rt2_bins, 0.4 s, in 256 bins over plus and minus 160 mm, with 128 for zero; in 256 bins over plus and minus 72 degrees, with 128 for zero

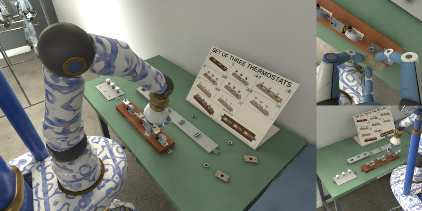R 366 55 939, -3 27 -96, 18 -94 -27, 29, tips 0 -21 131, 21 11 132, -21 10 132. Base. Camera 124 -490 1559, 34 68 -65, 89 -46 -2

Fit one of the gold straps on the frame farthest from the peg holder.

0 135 141 123 129 128 127 229 128 128 128 128 128 128 128 128 128 128 128 128
